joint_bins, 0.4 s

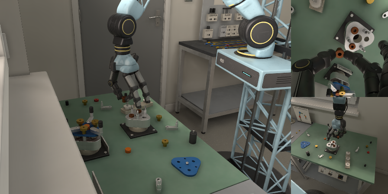R joints 18 36 28 114 -26 37 -106, 654 49 145, -1 1 -100, -68 73 2, 15, tips 0 -20 175, 30 95 176, 0 18 177, -30 95 176. Torso joints 479. Base. Camera 792 1020 562, -21 -89 -40, -98 22 2

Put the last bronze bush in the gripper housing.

111 121 123 155 123 106 152 1 128 128 128 128 128 128 128 128 128 128 128 128 128 128 128 128
